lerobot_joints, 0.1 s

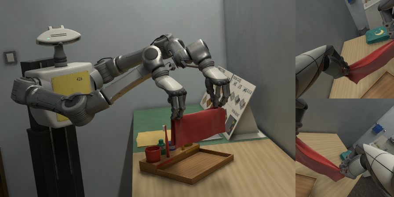R joints 80 18 -40 69 31 -100 60, 812 -42 1068, 1 0 -100, 97 -23 1, 0, tips 16 37 134, 26 50 134, 9 54 137, -11 51 132. L joints 103 45 -95 71 89 -51 39, 851 148 1068, 1 -1 -100, -97 23 -1, 0, tips 17 -41 135, 24 -53 135, 4 -53 136, -11 -51 132. Torso joints 649. Base. Camera 1680 -1080 1416, -68 70 -20, 73 68 -10
{"right_j1.pos": 79.6, "right_j2.pos": 17.6, "right_j3.pos": -39.7, "right_j4.pos": 69.5, "right_j5.pos": 31.3, "right_j6.pos": -99.6, "right_j7.pos": 59.7, "right_grip.pos": 0, "right_thumb_x.pos": 16.3, "right_thumb_y.pos": 37.3, "right_thumb_z.pos": 134.4, "right_index_x.pos": 25.7, "right_index_y.pos": 50.0, "right_index_z.pos": 134.3, "right_middle_x.pos": 9.0, "right_middle_y.pos": 53.7, "right_middle_z.pos": 136.7, "right_ring_x.pos": -11.1, "right_ring_y.pos": 51.2, "right_ring_z.pos": 131.6, "left_j1.pos": 102.6, "left_j2.pos": 44.8, "left_j3.pos": -94.8, "left_j4.pos": 71.2, "left_j5.pos": 89.5, "left_j6.pos": -50.9, "left_j7.pos": 39.4, "left_grip.pos": 0, "left_thumb_x.pos": 16.8, "left_thumb_y.pos": -40.7, "left_thumb_z.pos": 134.9, "left_index_x.pos": 24.1, "left_index_y.pos": -52.6, "left_index_z.pos": 135.2, "left_middle_x.pos": 3.9, "left_middle_y.pos": -52.6, "left_middle_z.pos": 135.7, "left_ring_x.pos": -11.5, "left_ring_y.pos": -51.2, "left_ring_z.pos": 131.6, "t1.pos": 649.2, "forward.pos": 0.0, "left.pos": 0.0, "turn_left.pos": 0.0}

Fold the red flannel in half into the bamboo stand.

{"right_j1.pos": 79.5, "right_j2.pos": 17.6, "right_j3.pos": -39.7, "right_j4.pos": 69.6, "right_j5.pos": 31.2, "right_j6.pos": -99.7, "right_j7.pos": 59.9, "right_grip.pos": 0, "right_thumb_x.pos": 20.3, "right_thumb_y.pos": 69.2, "right_thumb_z.pos": 120.4, "right_index_x.pos": 19.6, "right_index_y.pos": 34.7, "right_index_z.pos": 126.9, "right_middle_x.pos": 5.2, "right_middle_y.pos": 42.1, "right_middle_z.pos": 129.6, "right_ring_x.pos": -11.1, "right_ring_y.pos": 52.0, "right_ring_z.pos": 131.6, "left_j1.pos": 102.6, "left_j2.pos": 45.1, "left_j3.pos": -94.9, "left_j4.pos": 71.6, "left_j5.pos": 89.3, "left_j6.pos": -50.8, "left_j7.pos": 39.5, "left_grip.pos": 0, "left_thumb_x.pos": 20.5, "left_thumb_y.pos": -74.0, "left_thumb_z.pos": 119.1, "left_index_x.pos": 20.0, "left_index_y.pos": -33.6, "left_index_z.pos": 126.2, "left_middle_x.pos": 5.8, "left_middle_y.pos": -43.6, "left_middle_z.pos": 130.1, "left_ring_x.pos": -11.5, "left_ring_y.pos": -51.2, "left_ring_z.pos": 131.7, "t1.pos": 649.2, "forward.pos": 0.1, "left.pos": 0.0, "turn_left.pos": 0.0}
